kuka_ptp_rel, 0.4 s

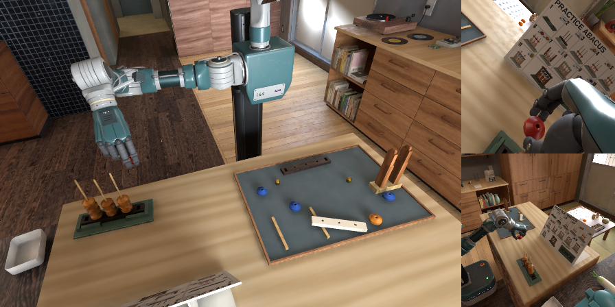R joints 89 100 -62 96 100 -80 -10, 406 -515 1021, 2 1 -100, 99 14 2, 28, tips 15 24 124, 24 68 125, 6 68 126, -10 40 64, -22 39 58. Torso joints 559. Base. Camera 980 -398 1444, -74 20 -64, 30 95 -6

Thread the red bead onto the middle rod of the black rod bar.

PTP_REL {A1 -1.42, A2 -1.50, A3 2.63, A4 -13.93, A5 -3.99, A6 -1.43, A7 -4.40}
GRIP(10.9)
SET_thumb({thumb_x 1.0, thumb_y 6.7, thumb_z -1.6})
SET_index({index_x 0.0, index_y -3.5, index_z -0.6})
SET_middle({middle_x 0.0, middle_y -2.8, middle_z -1.1})
SET_ring({ring_x 0.1, ring_y 0.1, ring_z -2.7})
SET_little({little_x 0.8, little_y 1.0, little_z -3.1})
